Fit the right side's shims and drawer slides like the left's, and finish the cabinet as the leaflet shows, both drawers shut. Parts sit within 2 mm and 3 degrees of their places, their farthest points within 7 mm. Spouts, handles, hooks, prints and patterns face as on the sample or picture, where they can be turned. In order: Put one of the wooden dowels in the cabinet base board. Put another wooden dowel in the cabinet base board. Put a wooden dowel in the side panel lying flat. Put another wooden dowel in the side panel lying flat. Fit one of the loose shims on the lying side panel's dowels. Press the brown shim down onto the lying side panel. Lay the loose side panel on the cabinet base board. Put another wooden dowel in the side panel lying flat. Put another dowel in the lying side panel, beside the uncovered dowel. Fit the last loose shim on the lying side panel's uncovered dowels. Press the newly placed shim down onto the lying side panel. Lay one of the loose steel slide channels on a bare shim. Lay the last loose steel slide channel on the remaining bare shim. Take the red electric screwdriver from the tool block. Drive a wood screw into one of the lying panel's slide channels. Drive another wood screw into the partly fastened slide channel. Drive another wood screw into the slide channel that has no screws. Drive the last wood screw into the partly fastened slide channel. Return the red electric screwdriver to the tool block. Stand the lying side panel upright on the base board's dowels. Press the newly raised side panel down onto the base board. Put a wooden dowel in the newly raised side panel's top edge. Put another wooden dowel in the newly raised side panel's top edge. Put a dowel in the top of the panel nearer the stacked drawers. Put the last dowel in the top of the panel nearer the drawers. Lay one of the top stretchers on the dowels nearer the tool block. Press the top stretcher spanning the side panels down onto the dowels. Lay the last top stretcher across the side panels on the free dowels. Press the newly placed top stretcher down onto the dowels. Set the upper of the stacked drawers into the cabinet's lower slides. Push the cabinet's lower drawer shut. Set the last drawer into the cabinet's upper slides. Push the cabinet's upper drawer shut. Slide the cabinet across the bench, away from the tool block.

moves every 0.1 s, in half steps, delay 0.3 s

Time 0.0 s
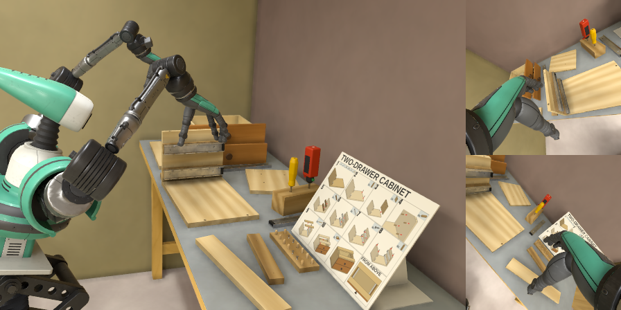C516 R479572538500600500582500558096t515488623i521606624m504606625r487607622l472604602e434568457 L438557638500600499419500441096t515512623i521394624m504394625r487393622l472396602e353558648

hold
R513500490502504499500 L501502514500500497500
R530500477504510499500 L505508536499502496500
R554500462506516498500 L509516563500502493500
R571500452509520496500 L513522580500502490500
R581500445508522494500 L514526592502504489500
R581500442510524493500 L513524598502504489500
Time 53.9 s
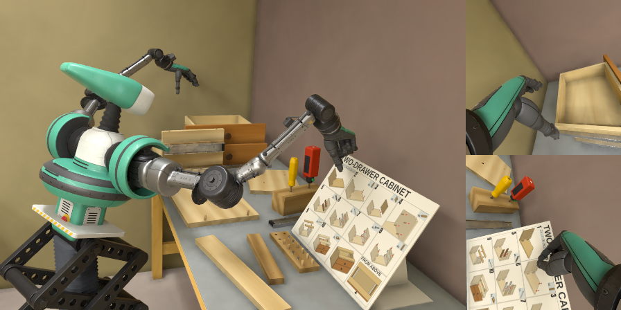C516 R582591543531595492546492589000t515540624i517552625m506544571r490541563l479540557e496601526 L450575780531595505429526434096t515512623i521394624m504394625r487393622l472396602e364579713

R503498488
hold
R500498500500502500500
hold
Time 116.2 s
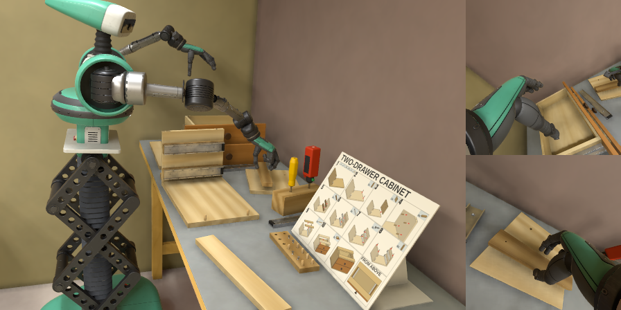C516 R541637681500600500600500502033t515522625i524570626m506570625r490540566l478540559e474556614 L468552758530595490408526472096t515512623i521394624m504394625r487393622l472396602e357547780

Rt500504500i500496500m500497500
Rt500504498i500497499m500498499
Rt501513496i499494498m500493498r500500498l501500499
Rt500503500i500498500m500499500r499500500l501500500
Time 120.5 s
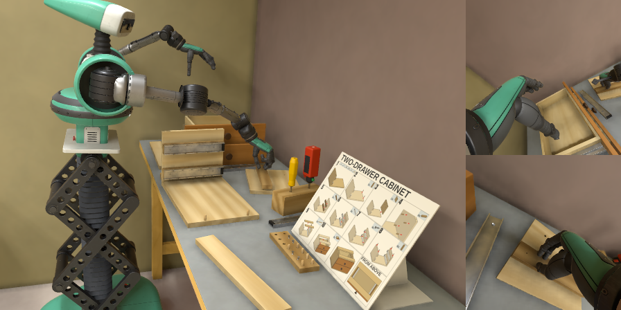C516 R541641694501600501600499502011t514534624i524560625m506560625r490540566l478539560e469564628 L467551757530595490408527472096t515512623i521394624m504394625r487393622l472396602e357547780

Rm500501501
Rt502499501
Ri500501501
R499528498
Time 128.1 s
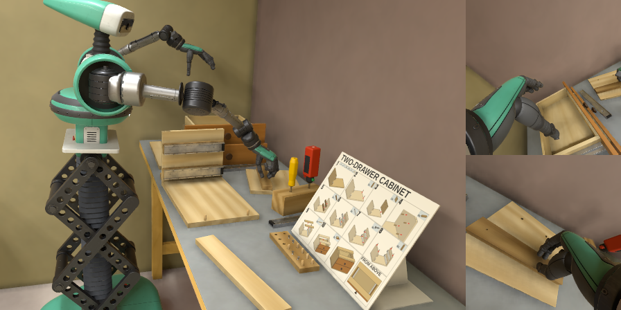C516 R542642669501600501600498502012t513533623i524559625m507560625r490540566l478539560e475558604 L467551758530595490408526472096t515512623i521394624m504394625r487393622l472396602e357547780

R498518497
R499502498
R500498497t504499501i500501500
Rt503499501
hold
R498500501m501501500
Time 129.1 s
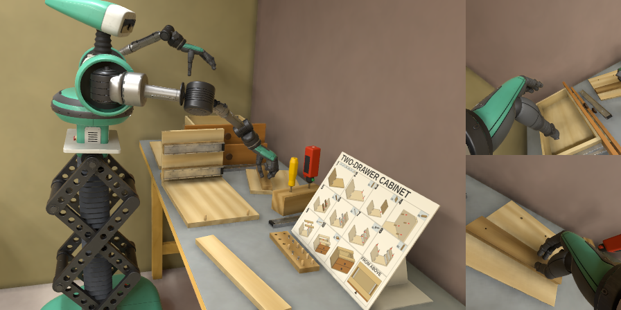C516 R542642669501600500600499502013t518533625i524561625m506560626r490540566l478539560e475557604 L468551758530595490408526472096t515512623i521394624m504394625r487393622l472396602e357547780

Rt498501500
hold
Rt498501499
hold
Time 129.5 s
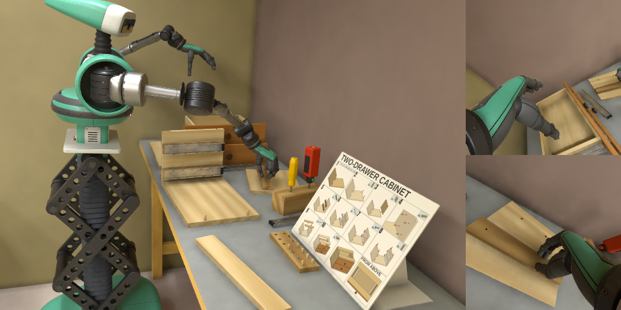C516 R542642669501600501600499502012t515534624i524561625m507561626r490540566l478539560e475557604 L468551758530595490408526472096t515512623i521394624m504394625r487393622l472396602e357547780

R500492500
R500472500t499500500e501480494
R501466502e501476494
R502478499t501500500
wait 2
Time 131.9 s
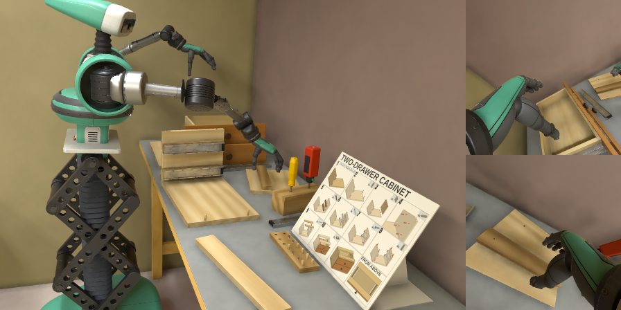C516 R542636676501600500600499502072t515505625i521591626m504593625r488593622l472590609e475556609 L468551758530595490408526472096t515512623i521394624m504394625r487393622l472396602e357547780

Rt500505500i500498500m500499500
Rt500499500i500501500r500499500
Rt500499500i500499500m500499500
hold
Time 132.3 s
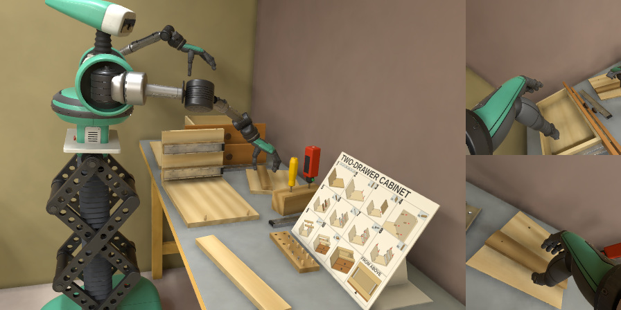C516 R541637678501600500600499502058t515511625i521584626m504584625r488584622l472585609e475556611 L468551758530595490408526472096t515512623i521394624m504394625r487393622l472396602e357547780

hold
R499498498
hold
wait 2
R502516499
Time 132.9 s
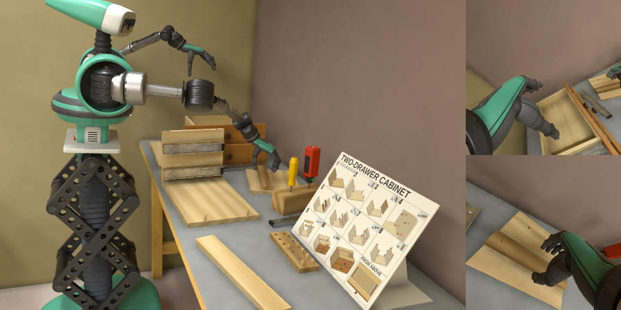C516 R541637678501600500600499502056t515511625i521582626m504583625r488583622l472585609e475556611 L468551758530595490408526472096t515512623i521394624m504394625r487393622l472396602e357547780

R502532499
R499538498r500499500
R500532500e497514512
R500524500
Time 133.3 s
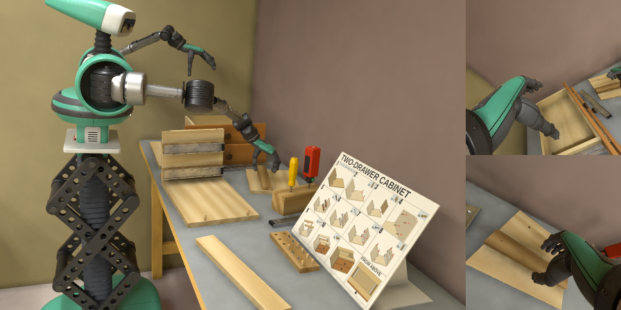C516 R541640678501600500600499502056t515511625i521582626m504583625r488583622l472585609e474558611 L468551758530595490408526472096t515512623i521394624m504394625r487393622l472396602e357547780

R500518500497500500500
R497510500
hold
R500500500
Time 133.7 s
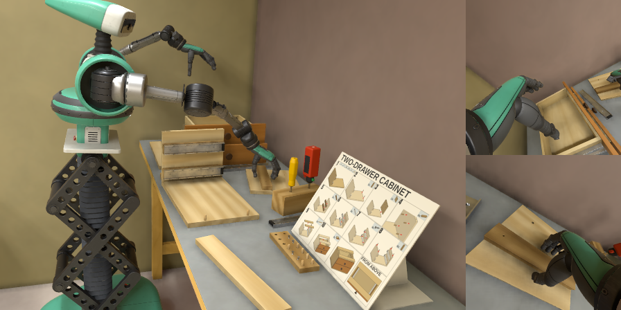C516 R542646678501600500600499502056t515511625i521582626m504583625r488583622l472585609e474561614 L468551758530595490408526472096t515512623i521394624m504394625r487393622l472396602e357547780

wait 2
Rt500502500i500498500m500497500r500497500l500498500
Rt500504500i500496500m500495500r500495500l500496500
Rt500504500i500495500m500495500r500495500l500496500
Rt500504500i500495500m500495500r500495500l500496500
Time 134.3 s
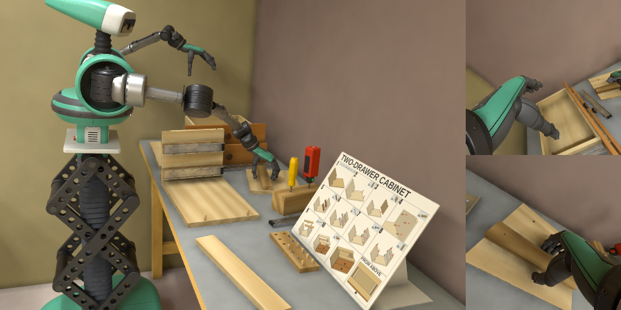C516 R542646678501600499600499502054t515512625i521581626m504581626r488581622l472584610e474561614 L468551758530595490408526472096t515512623i521394624m504394625r487393622l472396602e357547780

Rt500504500i500494500m500495500r500495500l500496500
Rt499504500i500494500m500495500r500495500l500496500
Rt499504500i500494500m500495500r500495500l500496500
Rt500505500i500499500m500494500r500495500l500496500
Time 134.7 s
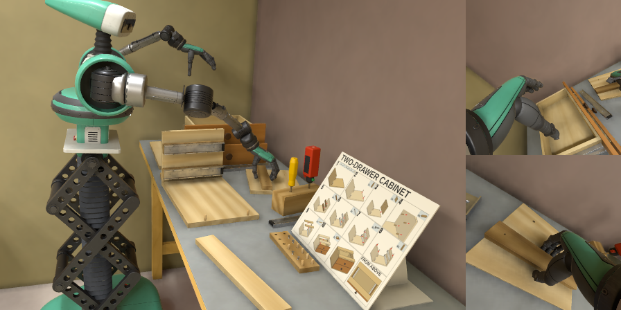C516 R542646678501600499600499502044t516516625i521575626m504575626r488575622l472579610e474561614 L468551758530595490408526472096t515512623i521394624m504394625r487393622l472396602e357547780

Rt500505500m500500499r500500499l500496500
Rt501508499i500493499m500497499r500498499l500493500
Rt502524493i500484496m500492497r500496499l501494500
Rt504538485i500476492m500487496r500495499
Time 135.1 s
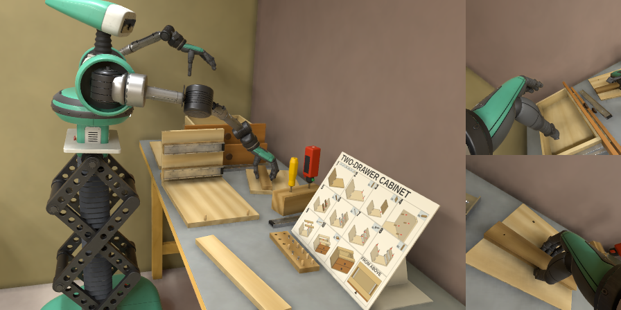C516 R542646678501600499600499503038t515520625i521573626m504573626r488572622l472573610e474561614 L468551758530595490408526472096t515512623i521394624m504394625r487393622l472396602e357547780

Rt505542482i499474491m500486495r500494499
Rt505543481i499474491m500486495r500494499l500498500
Rt504542482
Rr501494499
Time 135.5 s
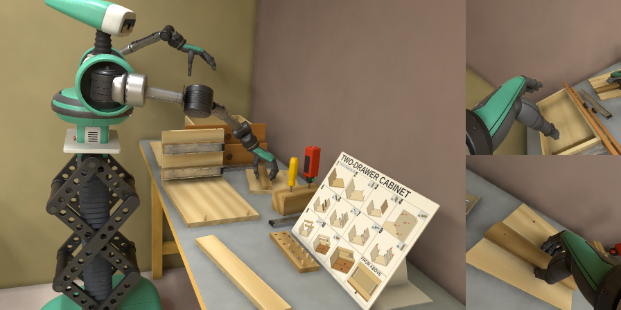C516 R542646678501600499600499503034t515522624i521571625m504571625r487571621l473568610e474561614 L468551758530595490408526472096t515512623i521394624m504394625r487393622l472396602e357547780

Ri499473491
hold
R500490500
R500482500
R502472499
R502470499
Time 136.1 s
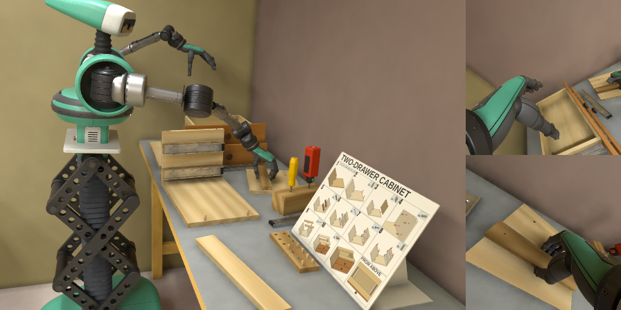C516 R541646678501600499600499503034t515523624i521571626m503571625r488571622l473566610e474561614 L468551758530595490408526472096t515512623i521394624m504394625r487393622l472396602e357547780

R500466500r500493498
R498468501
R500468500
R500472500
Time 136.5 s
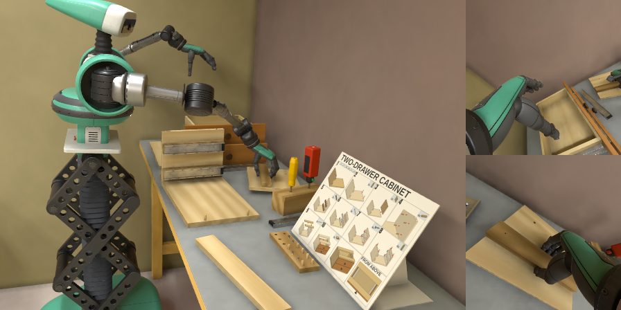C516 R542642678500600499600500503033t516523624i520572626m503571625r488571622l473566610e474559612 L468551758530595490408526472096t515512623i521394624m504394625r487393622l472396602e357547780

R500472500
R500474500
R500482500500500497500t502541482e502486499
Re501492502
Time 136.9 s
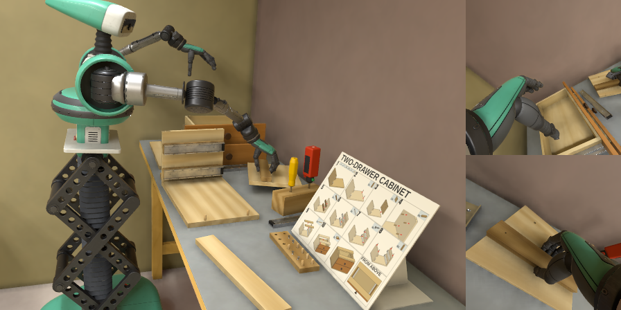C516 R542637678500600499600500502033t516523624i520572626m503571625r487570621l473566610e475556611 L468552758530595490408526472096t515512623i521394624m504394625r487393622l472396602e357547780

hold
hold
R500494487505492496500
R502494476506484495500t501541482
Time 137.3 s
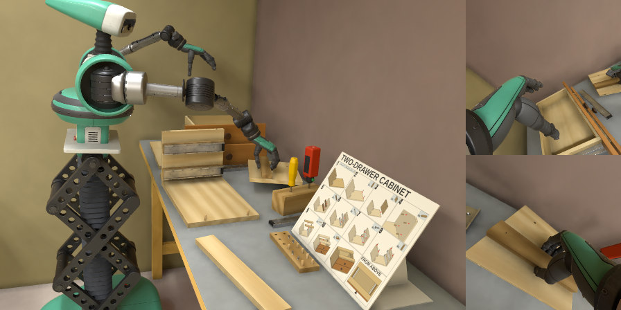C516 R542635678501600499600499502033t516523624i520572626m503571625r487570621l473566610e475555611 L468551758530595490408526472096t515512623i521394624m504394625r487393622l472396602e357547780

R508492464504476495500
R506490461502472496500
R505488456502470499500
R499490456502468499500e498484444
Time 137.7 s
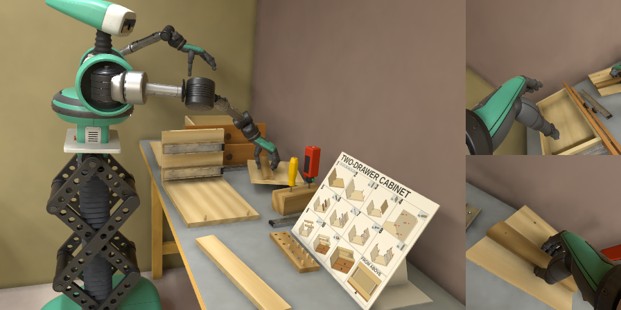C516 R542635675502600502600498510033t516523624i520572626m503571625r487570621l473566610e475554604 L468552758530595490408526472096t515512623i521394624m504394625r487393622l472396602e357547780

R494488455500468497500
R485488454499468498500
R476490448500470500500
R467492445500472500500
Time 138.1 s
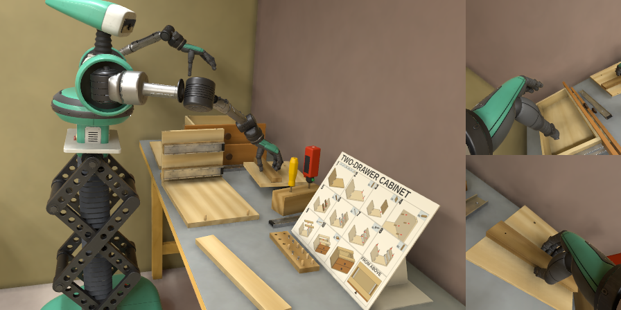C516 R543634666502600503595497531033t516523624i520571626m503571625r487571621l473566610e475551592 L468552758530595490408526472096t515512623i521394624m504394625r487393622l472396602e357547780

R458492444502476499500t500542482m502486496
R452492449502478499500
R450494453500482500500
R447496455500486500500
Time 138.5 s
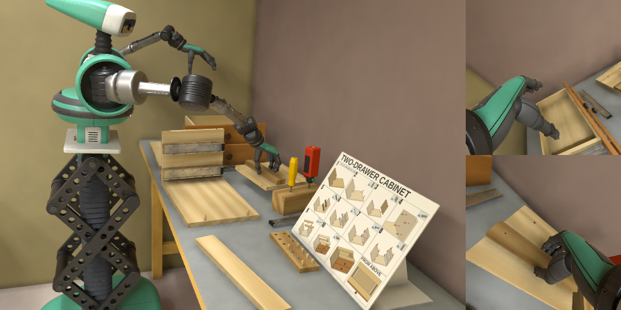C516 R537634656501600502586498551033t515523624i520571626m503571625r487571621l473566610e471549578 L468551758530595490408526472096t515512623i521394624m504394625r487393622l472396602e357547780

R448494457500488500500l500497499e469504441
R446494458500490500500e465506439
R445494459
R443498460501496502500
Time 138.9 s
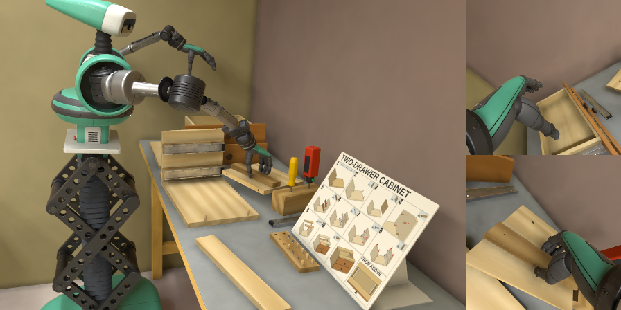C516 R527634646501600502579498561034t514523624i520571626m505572626r487572622l473566610e465548565 L468552758530595490408526472096t515512623i521394624m504394625r487393622l472396602e357547780

R446492461
R444496462502500499500
R444496465502504499500t503542482m500485495l500500501
R445496466500506500500
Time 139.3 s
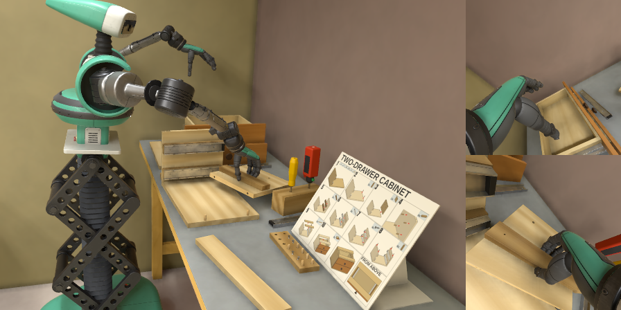C516 R515634638500600502577498564034t514523624i520571626m505571626r487572622l472565609e457550554 L468551758530595490408526472096t515512623i521394624m504394625r487393622l472396602e357548780

R452494473500508500500r501492498l499502500
R463496480500508500500e470500477
R480496490
R492496496l500499500
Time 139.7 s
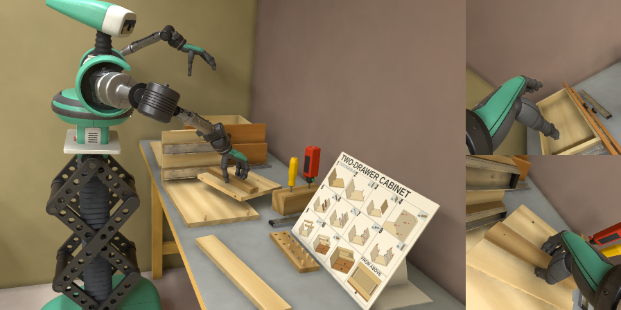C516 R504634631501600503579498562034t514523624i521571626m504572626r487572622l473564609e448552545 L468551758530595490408526472096t515512623i521394624m504394625r487393622l472396602e357548780

hold
hold
B499500500
Rm500485494l500501500 B492496500
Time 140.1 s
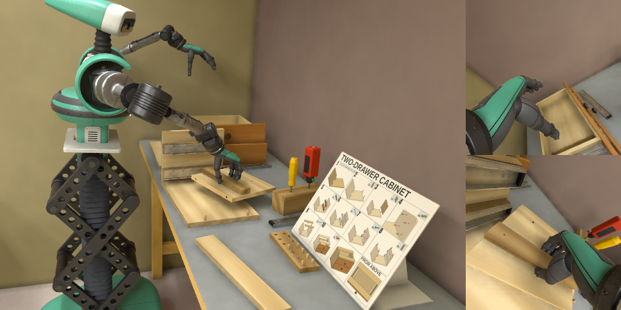C516 R500634629500600502580498560034t514523624i521571626m504572626r488572622l472565609e446552544 L468552758530595490408526472096t515512623i521394624m504394625r487393622l472396602e356547780

R498494501502500499500 B480490500
R495492496 B468484500
B461482500
B460481500
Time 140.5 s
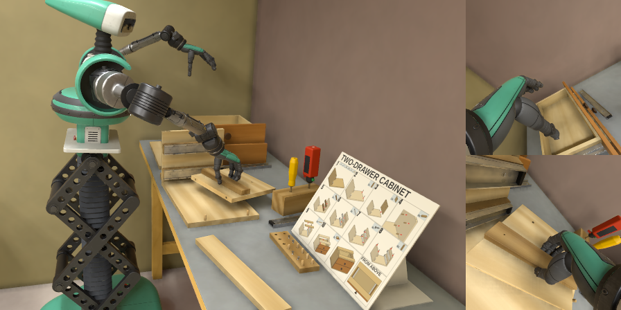C516 R499635628500600502580499560033t514523624i521571626m504572626r488572622l472565609e443552541 L468552757529595490407526472096t515512623i521394624m504394625r487393622l472396602e354547778

B467484500
B480490500
hold
hold
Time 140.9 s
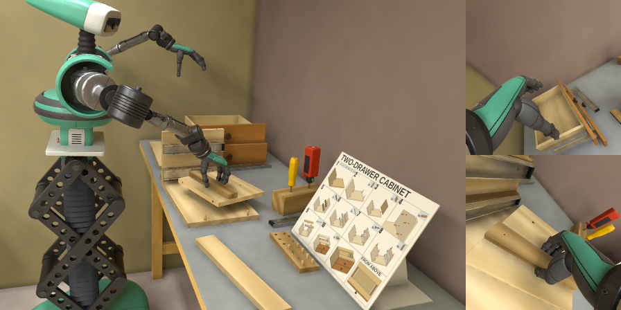C516 R483634614501600503580498560033t514523624i520571626m504571626r488572622l472565609e430552529 L451550742530595490408527472096t515512623i521394624m504394625r487393622l472396602e341547766

hold
hold
hold
hold
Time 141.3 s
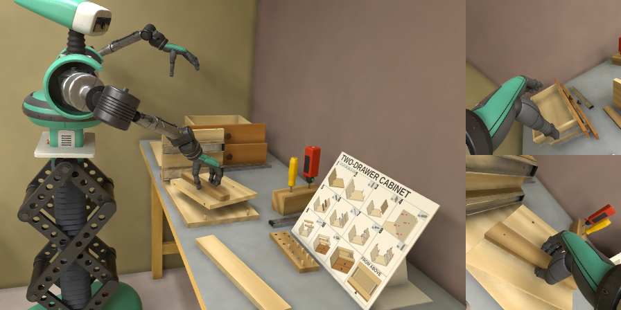C516 R483634614500600503580498560033t514523624i520571626m504572626r488572622l472565609e429552528 L452552743530595490408526472096t515512623i521394624m504394625r487393622l472396602e340547765

Rt504542482l501500500
hold
hold
hold
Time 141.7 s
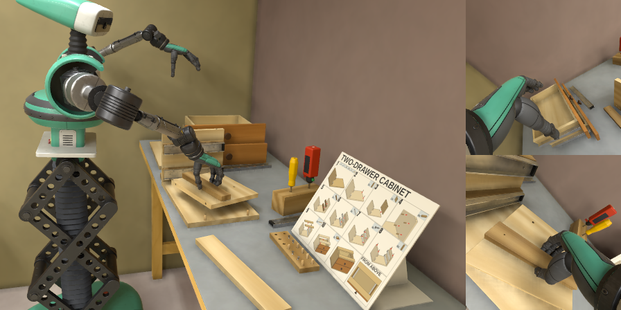C516 R483634613500600503580498560033t514523624i520571626m504571626r488572622l472565609e429552528 L451551742530595490408526472096t515512623i521394624m504394625r487393622l472396602e339547765

R494500502500510497500
R492506506500520497500
R493508510499526498500
R496508511499528498500
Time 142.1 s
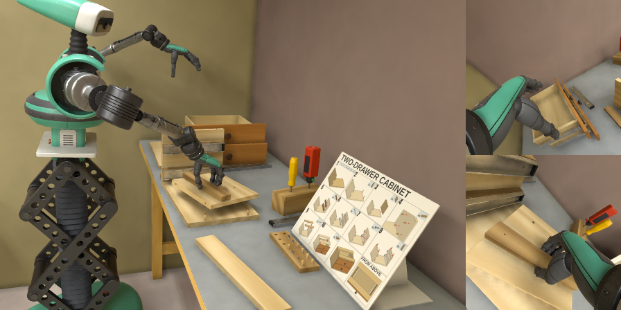C516 R483634614500600502581498559033t514523624i520571626m504571626r488572622l473565609e429552528 L451552743530595490408526472096t515512623i521394624m504394625r487393622l472396602e340547765

R496508511500528497500
R494508509500524497500
R495508506500514497500
R497510502m501485494l499500500
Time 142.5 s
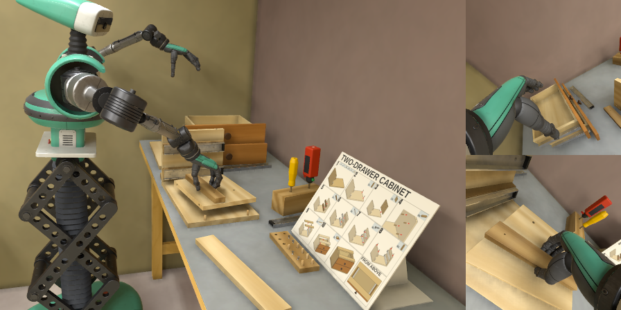C516 R482637615502600501591498541033t514523624i520571626m504571626r488571622l473565609e433554531 L451552743530595490408526472096t515512623i521394624m504394625r487393622l472396602e340547765

R497514500
R497512500500500500500
R499510498
R500506500
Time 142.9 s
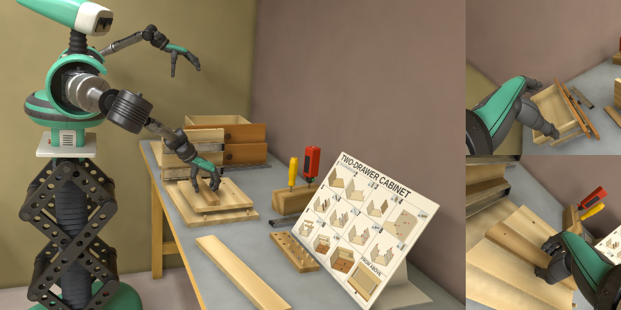C516 R482640616503600501594497535033t514523624i520571626m504571626r488571622l472565609e435556533 L451551742530595490408526472096t515512623i521394624m504394625r487393622l472396602e340547765

R500502500
R498498501
hold
hold
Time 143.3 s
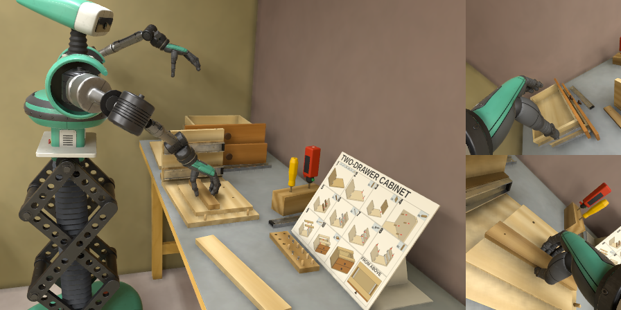C516 R482643616502600501594498535033t515523624i520571626m504571626r488571622l472564609e436557534 L451551742530595490408526472096t515512623i521394624m504394625r487393622l472396602e340547765

R499500498t501523494i500486497m500492498r500496499
Rt500501500i500499500m500499500r500499500
Rt500499500i500501500m500501500r500501500l500501500
Rt500499500i500501500m500502500r500502500l500502500
Rt500499500i500502500m500502500r500503500l500503500
Rt500498500i500502500m500503500r500503500l500503500
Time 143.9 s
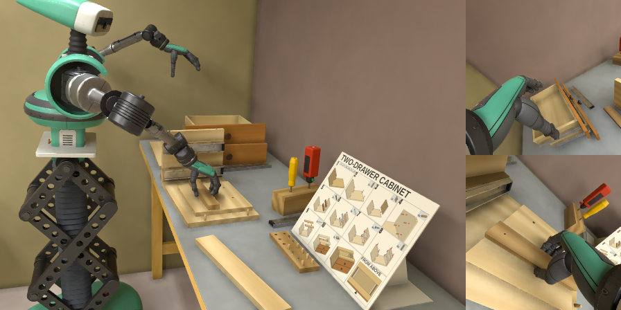C516 R482643616503600501594497535037t515520625i521573626m504572626r487572622l472565609e436557534 L451551743530595490408526472096t515512623i521394624m504394625r487393622l472396602e340547765

Rt500492499i500508499m500507499r500508500l500512500
Rt500487499i500510499m500510499r500511500l500515501
Rt500491500i500506500m500507500r500507500l501512500
Rt500497500m500502500r500502500l501506500
Rt500502500l500504500
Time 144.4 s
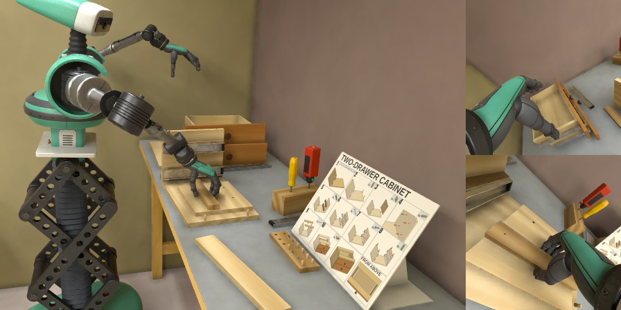C516 R481643616503600501594497535048t515515624i521579626m504578626r487579622l472574609e435557534 L451551742530595490408526472096t515512623i521394624m504394625r487393622l472396602e340547765

hold
hold
hold
hold
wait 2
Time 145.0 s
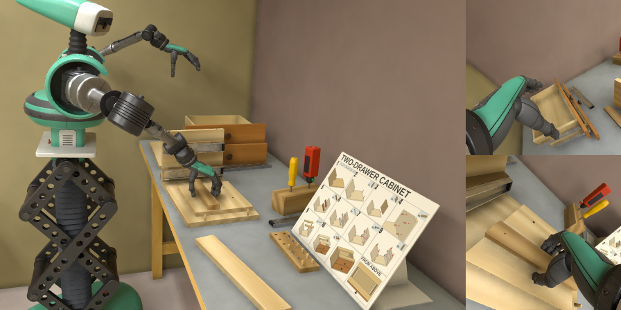C516 R481643616503600501594497535057t515511624i521583626m504583625r487583622l473585609e435557534 L451551742530595490408526472096t515512623i521394624m504394625r487393622l472396602e340547765

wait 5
R500476500
R500452500e490476487
R502432499496492498500
R505426494492484496500
R519442476490476493500
R537466455490472493500
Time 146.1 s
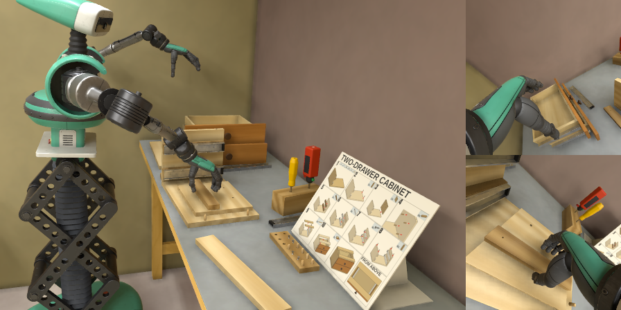C516 R482635616503600500593497537057t515511624i521583626m504583625r487583622l473585609e434553532 L451552742530595490408526472096t515512623i521394624m504394625r487393622l472396602e340547765

R549484441488470491500
R554492435487470490500
R556498431489470488500
R556500431489470488500
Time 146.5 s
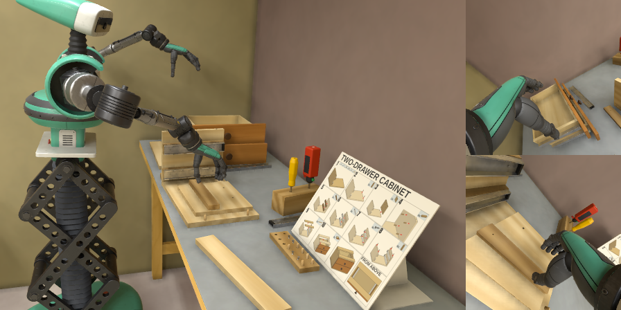C516 R489626606510599493583496556057t515511624i521583626m504583625r487583622l473585609e426551526 L451551742530595490408526472096t515512623i521394624m504394625r487393622l472396602e340547765

R555502429490468487500
R554504432490468487500
R551510437492470486500
R541518447493472488500
